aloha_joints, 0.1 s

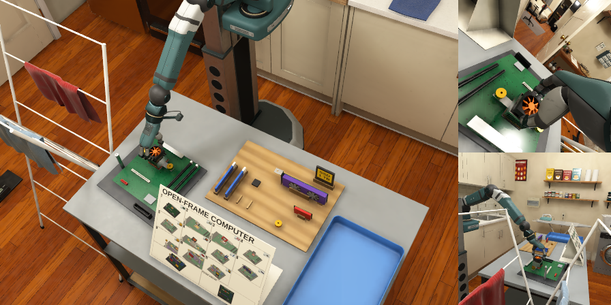R joints 93 58 76 9 0, 35 -700 94, 0 0 -100, -6 -100 0, 45, tips 15 13 124, 21 73 125, 4 73 125. Torso joints 750. Base. Camera 946 -1330 1547, -38 43 -82, 83 55 -9
[1.628, 1.010, 1.331, 0.158, 0.003, 0.47, 0.015, 0.013, 0.124, 0.021, 0.073, 0.125, 0.004, 0.073, 0.125, 0.750, 0.000, 0.000, 0.000]

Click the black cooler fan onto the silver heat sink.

[1.628, 1.029, 1.324, 0.144, 0.025, 0.31, 0.015, 0.031, 0.122, 0.020, 0.062, 0.123, 0.004, 0.067, 0.123, 0.750, 0.000, 0.000, 0.000]
